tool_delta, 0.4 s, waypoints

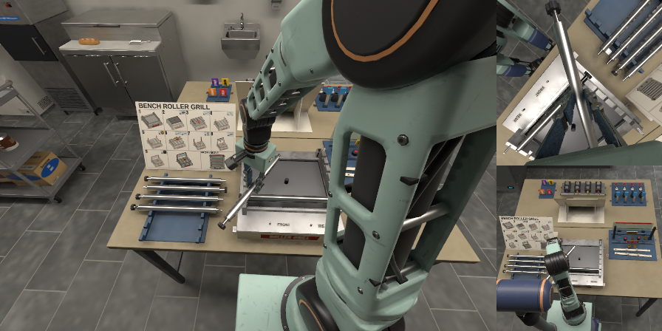R 18 538 373, -1 100 0, -82 -1 57, 24. Base. Head 3 50. Camera 716, 0 76 65, 100 0 0

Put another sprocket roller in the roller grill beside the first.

R438446499500500571490 B500500500
